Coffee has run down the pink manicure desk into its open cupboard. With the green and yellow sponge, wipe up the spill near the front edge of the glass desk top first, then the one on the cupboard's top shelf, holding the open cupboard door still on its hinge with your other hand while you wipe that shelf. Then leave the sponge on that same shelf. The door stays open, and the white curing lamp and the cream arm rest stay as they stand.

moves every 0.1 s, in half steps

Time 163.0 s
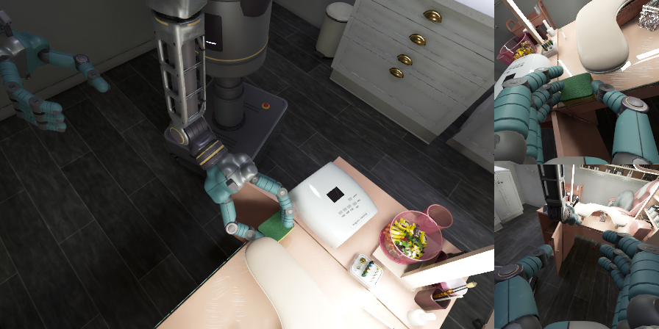C558 R399630375582534454455487412115t500427732i537570734m500570734r463570734e340515488 L526683314565548442424538447062t500548732i537458735m500458735r463453735e481531384

L539498470
R503500502 L532498469
L518498474
L488500496
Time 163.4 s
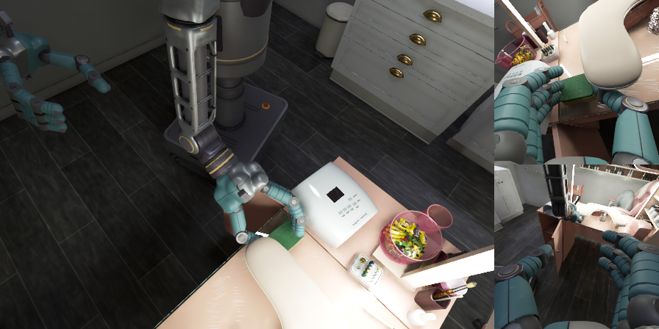C558 R399630375582534454455487411115t500427732i537570734m500570734r463570734e340516488 L532683307566549442425538447062t500548732i537458735m500458735r463453735e486532382

R502498501 L459500516
R502498501 L442498515
R502498501 L445498502
L461500495
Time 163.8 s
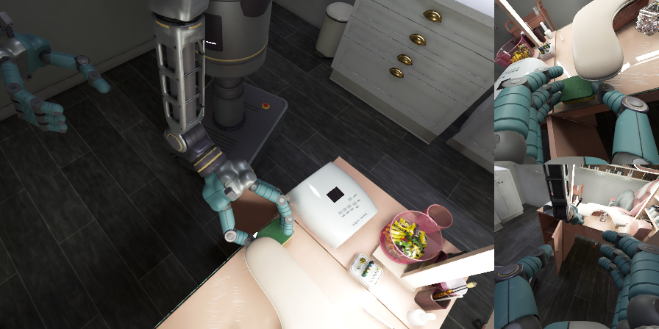C558 R400630375582534454455487411115t500427732i537570734m500570734r463570734e340516488 L523683309566548442425538447061t500548732i537458735m500458735r463453735e481533384

R504498501 L474500500
L489500520
R503498502 L494498536
R503498502 L493490548
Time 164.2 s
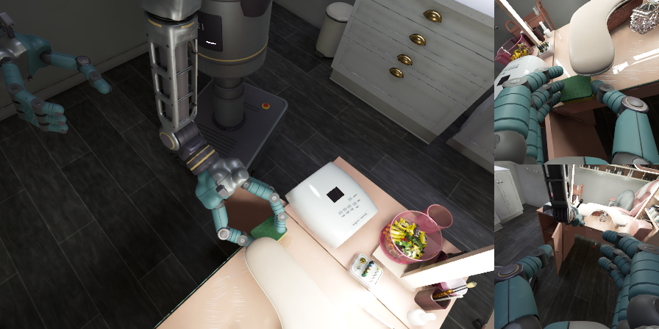C558 R400631375582534454455487411115t500427732i537570734m500570734r463570734e340516488 L519683312566548442425538447061t500548732i537458735m500458735r463453735e479532385

L486480553
R503498502 L472468562
L461466569
L453468572
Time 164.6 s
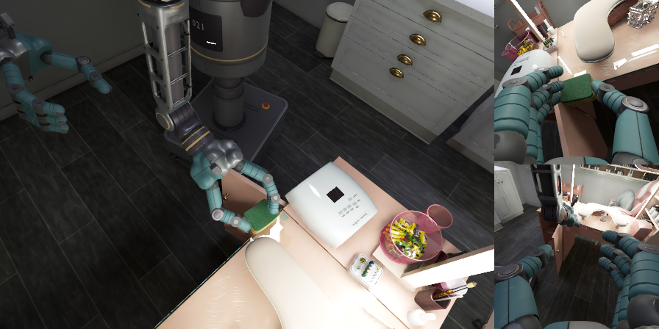C558 R400631375582534454455487411115t500427732i537570734m500570734r463570734e340516488 L514679324564549441424538448062t500549733i537458735m500458735r463453735e475526389

R502498501502500501500 L455476569
L467484558
L479490542
L491494521
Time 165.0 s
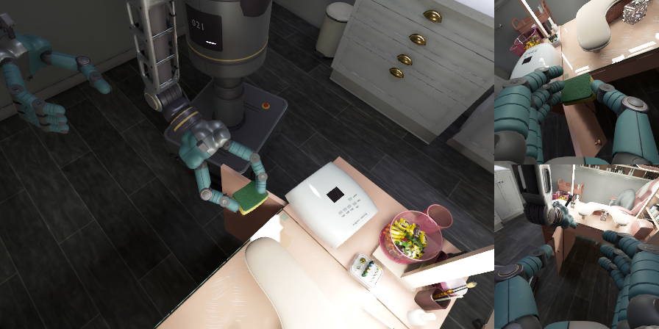C558 R400631375582534454456487411115t500427732i537570734m500570734r463570734e340516487 L506675336565549441424538447062t500549733i537458735m500458735r463453735e469522393

hold
hold
hold
hold
